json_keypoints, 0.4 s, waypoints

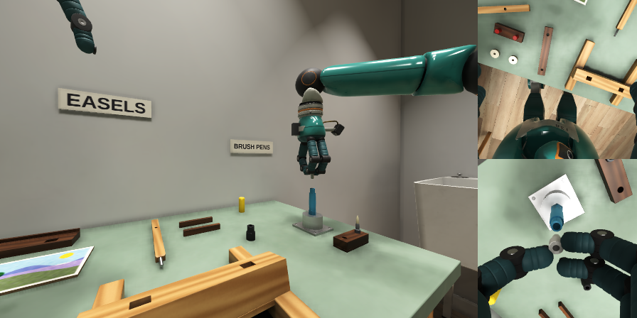R 330 -510 137, 0 0 -100, -72 70 0, 4, tips 0 -12 129, 12 11 131, -12 7 129. L 439 -15 326, 0 0 -100, 0 -100 0, 126, tips 0 75 145, 12 -74 147, -12 -74 147. Base. Camera 158 -65 181, 69 -73 -1, -73 -69 0
{"right": {"points": [329.2, -510.1, 257.3, 338.0, -518.5, 137.3, 321.1, -502.0, 137.3], "thumb": [0.0, -12.0, 129.2], "index": [11.5, 10.7, 130.7], "middle": [-11.5, 6.6, 129.5]}, "left": {"points": [439.0, -15.0, 446.0, 439.1, -88.1, 326.0, 439.1, 58.0, 326.0], "thumb": [0.0, 75.1, 145.4], "index": [11.5, -74.0, 146.6], "middle": [-11.5, -74.0, 146.6]}, "base": [0.0, 0.0, 0.000]}

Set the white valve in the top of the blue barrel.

{"right": {"points": [328.9, -509.8, 253.3, 336.7, -517.2, 133.4, 322.4, -503.2, 133.2], "thumb": [0.0, -9.9, 129.3], "index": [11.5, 7.3, 129.2], "middle": [-11.5, 7.2, 129.4]}, "left": {"points": [439.2, -15.2, 445.5, 439.2, -88.3, 325.5, 439.2, 57.8, 325.5]}, "base": [-0.6, 0.1, 0.000]}
